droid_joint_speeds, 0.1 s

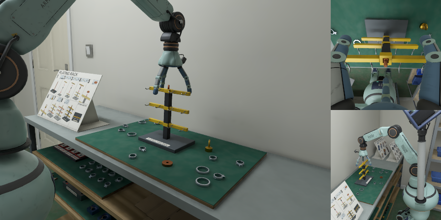R joints 6 25 84 1 63 112, 531 -51 237, 0 1 -100, -48 -88 -1, 142, tips 0 -83 146, 71 41 147, -70 41 147. Torso joints 271. Base. Camera -156 -604 356, 75 62 -23, 64 -76 4

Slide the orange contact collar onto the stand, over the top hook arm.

[0.00, -0.05, -0.09, 0.00, 0.14, 0.00, 0.13, 0.000, 0.000, 0.000, 0.000, 0.000, 0.000, 0.000, 0.000, 0.000, 0.000, 0.000, 0.000, 0.00]
